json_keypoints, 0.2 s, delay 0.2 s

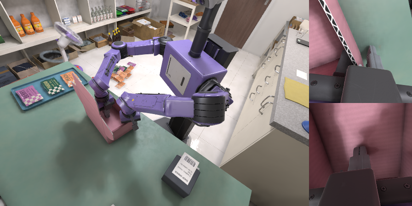R 529 -20 816, -2 13 -99, 96 30 2, 0. L 425 96 820, -14 -3 -99, -96 26 13, 29. Base. Camera 598 493 1502, -39 -54 -74, -88 46 14
{"right": {"points": [532.3, -35.4, 935.4, 519.9, -22.8, 816.3, 539.0, -16.9, 816.6]}, "left": {"points": [441.7, 99.1, 938.4, 401.8, 102.0, 822.6, 448.6, 89.3, 816.5]}, "base": [0.0, 0.0, 0.000]}

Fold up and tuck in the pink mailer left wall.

{"right": {"points": [534.5, -34.7, 925.4, 517.3, -23.0, 806.5, 541.3, -15.5, 806.4]}, "left": {"points": [447.8, 102.0, 930.8, 401.7, 102.2, 817.6, 446.5, 90.5, 809.1]}, "base": [-0.1, 0.0, 0.000]}
